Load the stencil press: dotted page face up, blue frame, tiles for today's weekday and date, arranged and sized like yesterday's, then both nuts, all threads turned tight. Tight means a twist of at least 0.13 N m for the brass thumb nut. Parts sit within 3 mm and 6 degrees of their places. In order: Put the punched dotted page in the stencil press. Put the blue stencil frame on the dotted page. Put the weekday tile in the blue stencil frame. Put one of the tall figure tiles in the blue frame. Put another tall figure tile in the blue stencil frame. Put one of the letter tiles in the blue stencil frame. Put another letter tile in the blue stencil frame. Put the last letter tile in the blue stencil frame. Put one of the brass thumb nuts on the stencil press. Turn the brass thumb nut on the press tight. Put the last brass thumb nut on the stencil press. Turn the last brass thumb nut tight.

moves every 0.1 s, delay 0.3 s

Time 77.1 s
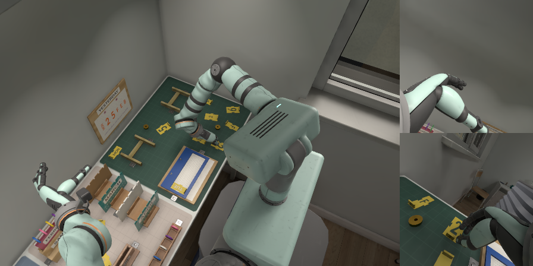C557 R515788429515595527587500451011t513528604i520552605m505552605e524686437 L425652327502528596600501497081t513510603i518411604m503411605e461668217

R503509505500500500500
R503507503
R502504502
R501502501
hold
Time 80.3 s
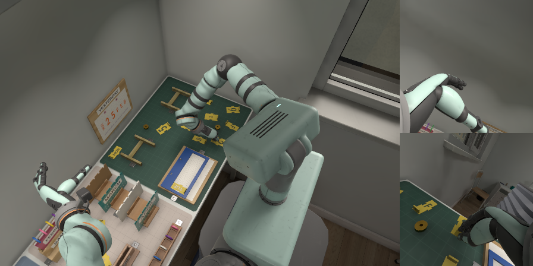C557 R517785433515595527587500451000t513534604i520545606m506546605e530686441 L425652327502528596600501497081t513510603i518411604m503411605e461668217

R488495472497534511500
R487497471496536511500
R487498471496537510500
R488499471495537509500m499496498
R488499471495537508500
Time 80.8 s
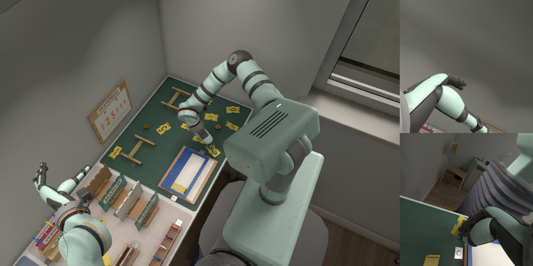C557 R511782420510598518553510416000t513534604i520545606m506546605e540685446 L425652327502528596600501497081t513510603i518411604m503411605e461668217

R489499474494537507500
R491499477493538506500
R493499481493538506500
R495500484493536505500e500491500
R496499485493530503500
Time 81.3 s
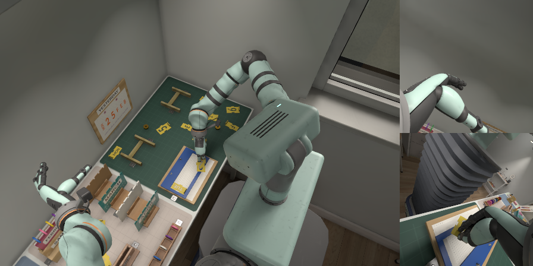C557 R504782405503600506484506401000t513534604i520545606m505546605e553689449 L425652327502528596600501497081t513510603i518411604m503411605e461669217

R496498488494523502500
R497497491495520502500e465481489
R496498493495524501500e490499497
R497499490493530500500e502515501
R497499489491535500500e510524504
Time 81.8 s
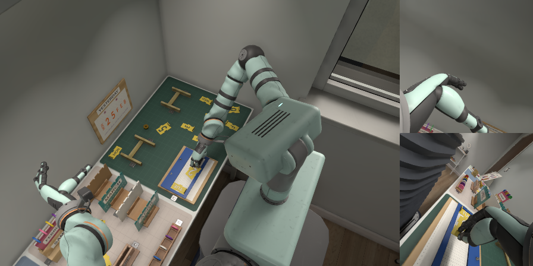C557 R500782396496600493431492428000t513534604i520545606m505546605e545680447 L425652327502528596600501497081t513510603i518411604m503411605e461668217

R497500488490536499500e510528504
R496500487490536498500e503529500
R495501486489536497500e499532497
R494503486489535496500e497534495
R495506487489532496500e500538494
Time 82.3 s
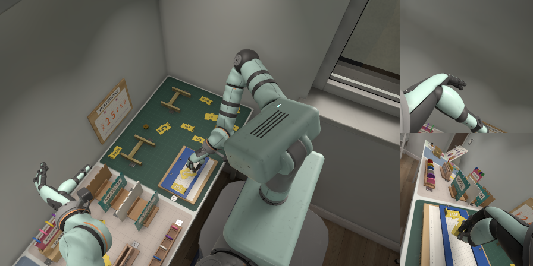C557 R497781390490598483403486480000t513534604i520545606m505546605e545687447 L425652327502528596600501497081t513510603i518411604m503411605e461668217

R496508489491526497500e507540494
R496509492493519498500e510536493
R497507495496512499500e508524495
R499505498e503512496
R500502499500501500500
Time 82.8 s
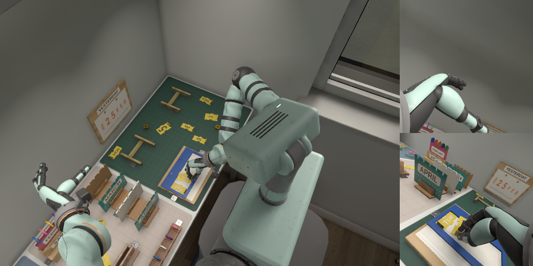C557 R494784383484595472408496538000t513534604i520545606m505546605e545706445 L425652327502528596600501497081t513510603i518411604m503411605e461669217

R500500499
hold
hold
hold
R500499498501502501500
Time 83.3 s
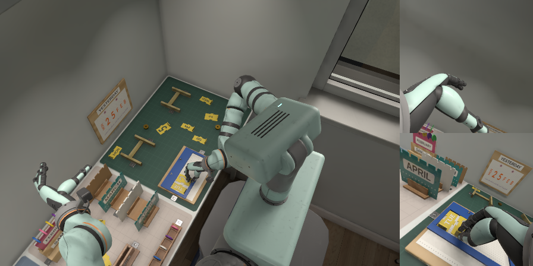C557 R492787381482594470415500552000t513534604i520545606m505546605e547713443 L425652327502528596600501497081t513510603i518411604m503411605e461668217

R498500496501503501500t501507498e502513496
R497501497e504513496
R498503498500501500500e503508497
R499502499e501504498
R499502500e500502499
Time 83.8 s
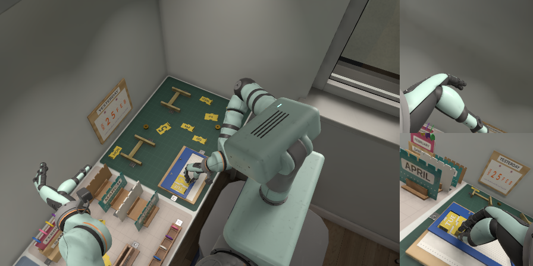C557 R492788380480594472416499554000t513534604i520545606m505546605e547716442 L425652327502528596600501497081t513510603i518411604m503411605e461668217

R501502500501499502500
R502501500502498504500
R502501500502499503500
R502500500501500502500
R502499499
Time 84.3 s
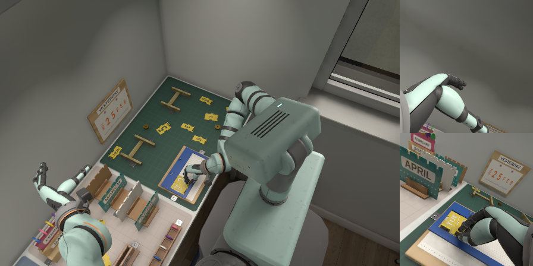C557 R491790380479594472416497554000t513534605i520545606m505546605e548719441 L425652327502528596600501497081t513510603i518411604m503411605e461668217

R502499499
hold
hold
hold
R501499499t501506498i500497499m500498499
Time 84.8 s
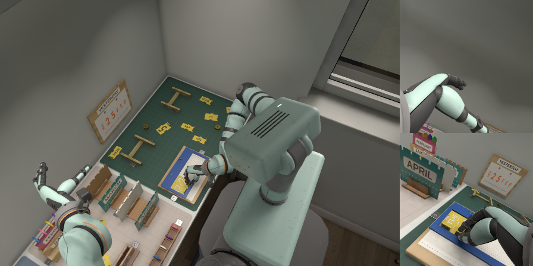C557 R491790379476594474416494553000t513534605i520545606m505546605e549721440 L425652327502528596600501497081t513510603i518411604m503411605e461668217

Rt500502500i500499500m500499500
R501498500t500499500i500501500m500501500
Rt500499500i499501500m500501500
Rt500498500i500502500m500502500
Rt500498500i500503500m500503500
Rt500495500i500505500m500505500
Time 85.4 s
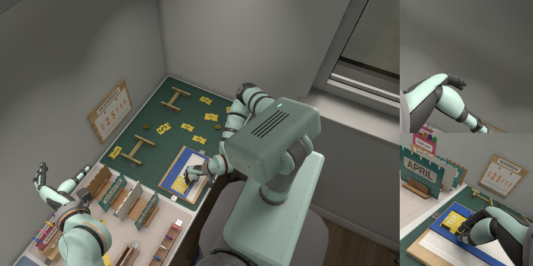C557 R491790379477594474416494553001t513533605i520546606m505547605e549721440 L425652327502528596600501497081t513510603i518411604m503411605e461668217

Rm500503500
hold
hold
hold
hold
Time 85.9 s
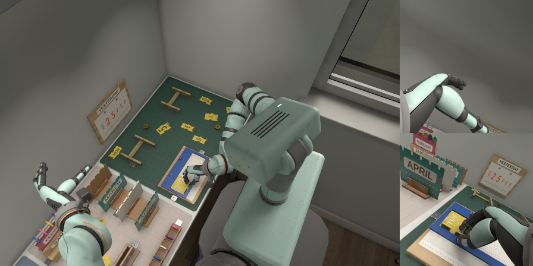C557 R491790379477594474416494553011t512528605i520551606m505551605e549721440 L425652327502528596600501497081t513510603i518411604m503411605e461668217

R501498500
R501495500
R501492500501499501500
R502488502502495501500
R504486505504490502500
R507487509507482504500e503473512
R509490513510475505500e504465513
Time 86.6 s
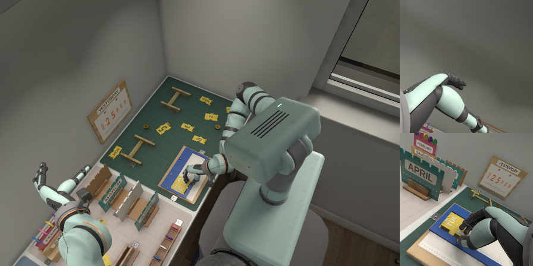C557 R491788379476594474415493552012t512527605i520552606m505551605e550720441 L425652327502528596600501497081t513510603i518411604m503411605e461668217

R510493515512469505500e507463512
R511496517513466504500e508464510
R512499517513465503500e507466508
R511499517513464503500e506469505
R511498517512464502500e506473503
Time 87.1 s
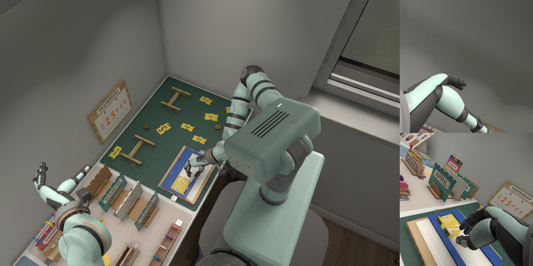C557 R495783385478596480403481514012t512527605i520552606m505551605e552704447 L425652327502528596600501497081t513510603i518411604m503411605e461668217

R511499516512464501500e509480503
R511499516512464501500e514491502
R511499517511464500500
R511499518512464498500
R512499519512464498500
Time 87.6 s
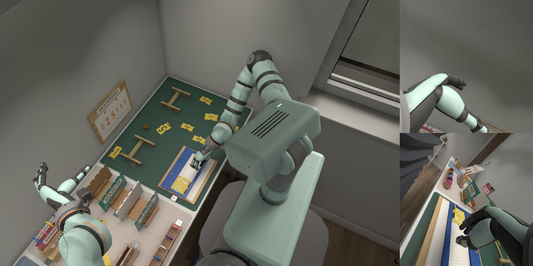C557 R501783395483598491419481445012t512527605i520552606m505551605e557689450 L425652327502528596600501497081t513510603i518411604m503411605e461668217

R512499517510464497500
R511499516510464496500
R511498517510464495500
R513498518509465494500
R517499524509466494500
